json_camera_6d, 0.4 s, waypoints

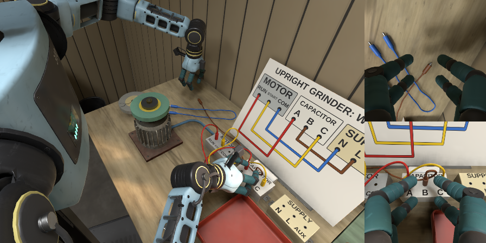R 178 145 634, 72 11 68, 52 56 -64, 23, tips 19 -19 131, 19 20 131, -19 22 132, -19 -20 131. L 38 -162 932, -3 63 78, 60 -61 52, 34, tips 19 25 131, 19 -25 131, -19 -26 131, -19 25 131. Base. Camera 1453, -2 -70 -72
{"right": {"position": [0.178, 0.145, 0.634], "rotation": [0.454, -0.819, -0.353, 0.522, 0.565, -0.639], "gripper": 0.023, "thumb": [0.019, -0.019, 0.131], "index": [0.019, 0.020, 0.131], "middle": [-0.019, 0.022, 0.132], "ring": [-0.019, -0.020, 0.131]}, "left": {"position": [0.038, -0.162, 0.932], "rotation": [-0.800, -0.484, 0.355, 0.599, -0.612, 0.516], "gripper": 0.034, "thumb": [0.019, 0.025, 0.131], "index": [0.019, -0.025, 0.131], "middle": [-0.019, -0.026, 0.131], "ring": [-0.019, 0.025, 0.131]}, "base": [0.000, 0.000, 0.000]}

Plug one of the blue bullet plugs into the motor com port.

{"right": {"position": [0.173, 0.147, 0.632], "rotation": [0.455, -0.818, -0.351, 0.521, 0.564, -0.640], "gripper": 0.022, "thumb": [0.019, -0.019, 0.131], "index": [0.019, 0.019, 0.131], "middle": [-0.019, 0.019, 0.131], "ring": [-0.019, -0.019, 0.131]}, "left": {"position": [-0.005, -0.137, 0.910], "rotation": [-0.994, -0.084, 0.068, 0.108, -0.715, 0.691], "gripper": 0.034, "thumb": [0.019, 0.025, 0.131], "index": [0.019, -0.026, 0.131], "middle": [-0.019, -0.026, 0.131], "ring": [-0.019, 0.025, 0.131]}, "base": [0.000, 0.000, 0.000]}
